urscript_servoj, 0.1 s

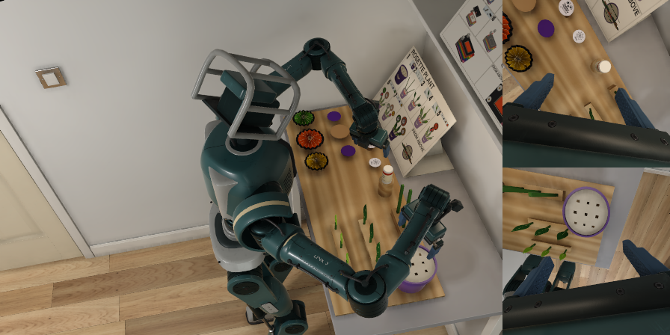R joints 103 56 -95 102 104 -92 24, 448 -257 302, -5 10 -99, 36 -92 -11, 110. L joints 99 31 -97 112 82 -95 123, 440 128 266, 21 21 -95, 70 -72 0, 98. Torso joints 469. Base. Camera 6 -1004 1609, 2 65 -76, 98 -15 -10
servoj([1.7946, 0.9850, -1.6580, 1.7734, 1.8184, -1.6035, 0.4194]) # right
rq_move(0) # right
servoj([1.7323, 0.5486, -1.6876, 1.9479, 1.4337, -1.6647, 2.1536]) # left
rq_move(29) # left
set_torso([0.469])
set_base([0.000, 0.000, 0.0000])

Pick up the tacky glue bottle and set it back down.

servoj([1.6506, 0.5109, -1.7320, 1.8182, 1.3413, -1.5892, 2.0837]) # left
rq_move(121) # left
